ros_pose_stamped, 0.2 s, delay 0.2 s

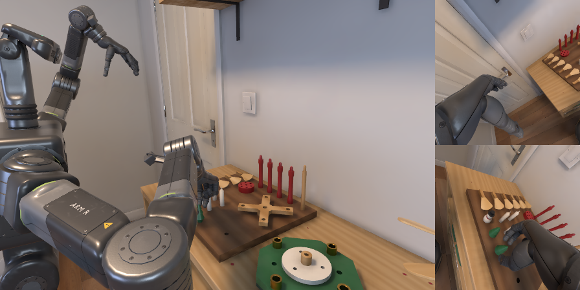R 395 -186 70, 0 0 -100, 76 65 0, 31, tips 15 24 125, 24 70 125, 6 68 126, -10 40 66, -21 39 59. L 330 304 452, 0 0 -100, -100 0 0, 96, tips 15 12 123, 21 -106 124, 4 -106 125, -13 -107 122, -28 -104 102. Base. Camera 113 -785 437, 49 83 -27, 86 -52 -4
right_pose: {position: {x: 0.3949, y: -0.1864, z: 0.0704}, orientation: {x: 0.420, y: 0.908, z: 0.000, w: 0.000}}
right_gripper: {position: 0.0306}
right_thumb: {thumb_x: 0.0153, thumb_y: 0.0238, thumb_z: 0.1246}
right_index: {index_x: 0.0236, index_y: 0.0704, index_z: 0.1251}
right_middle: {middle_x: 0.0061, middle_y: 0.0684, middle_z: 0.1255}
right_ring: {ring_x: -0.0099, ring_y: 0.0399, ring_z: 0.0659}
right_little: {little_x: -0.0213, little_y: 0.0390, little_z: 0.0592}
left_pose: {position: {x: 0.3296, y: 0.3040, z: 0.4524}, orientation: {x: 0.707, y: -0.707, z: 0.001, w: 0.002}}
left_gripper: {position: 0.0960}
left_thumb: {thumb_x: 0.0150, thumb_y: 0.0120, thumb_z: 0.1231}
left_index: {index_x: 0.0211, index_y: -0.1057, index_z: 0.1242}
left_middle: {middle_x: 0.0040, middle_y: -0.1062, middle_z: 0.1253}
left_ring: {ring_x: -0.0125, ring_y: -0.1069, ring_z: 0.1215}
left_little: {little_x: -0.0281, little_y: -0.1044, little_z: 0.1022}
base: {forward: 0.0000, left: 0.0000, turn_left: 0.000}

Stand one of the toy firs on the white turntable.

right_pose: {position: {x: 0.3951, y: -0.1871, z: 0.0522}, orientation: {x: 0.420, y: 0.908, z: 0.000, w: 0.001}}
right_gripper: {position: 0.0170}
right_thumb: {thumb_x: 0.0154, thumb_y: 0.0312, thumb_z: 0.1246}
right_index: {index_x: 0.0236, index_y: 0.0639, index_z: 0.1251}
right_middle: {middle_x: 0.0061, middle_y: 0.0603, middle_z: 0.1255}
right_ring: {ring_x: -0.0099, ring_y: 0.0400, ring_z: 0.0661}
right_little: {little_x: -0.0210, little_y: 0.0390, little_z: 0.0592}
left_pose: {position: {x: 0.3295, y: 0.3037, z: 0.4525}, orientation: {x: 0.707, y: -0.707, z: 0.000, w: 0.001}}
